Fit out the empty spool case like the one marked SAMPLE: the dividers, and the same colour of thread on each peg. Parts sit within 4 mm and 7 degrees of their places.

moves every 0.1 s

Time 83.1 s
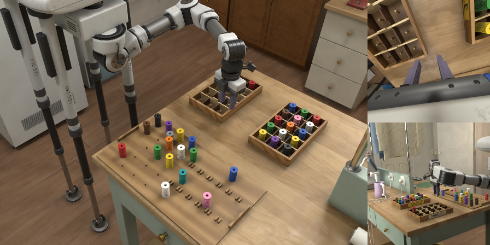C544 R543721502499600500563500423038e511670586

R469500453500503500500
R469500452500503500500
R470500453500504500500
R470500453500504500500
R470500453499503501500
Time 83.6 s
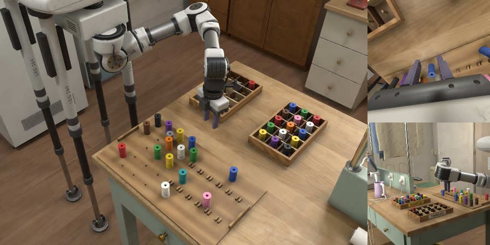C544 R527721477500600500558500419038e520667567

R470501453499503501500
R471502455499504500500
R476507464
R486515478500502500500
R495516491
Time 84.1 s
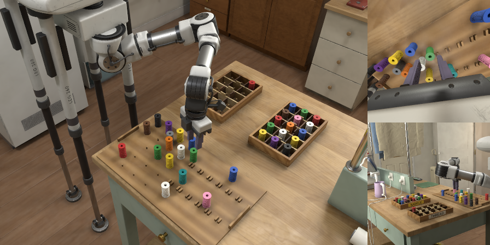C544 R514725457499600500554500416038e524667547

hold
R499502500
hold
R500500500
R501504500
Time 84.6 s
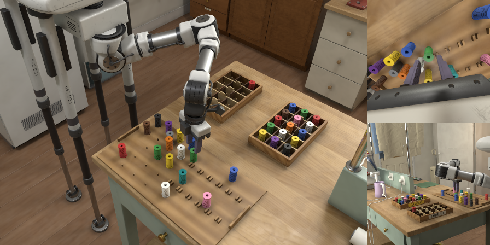C544 R513727457499600500554500416038e524668546

R501510501
R500516501
R500518501
R500514500
R500507500
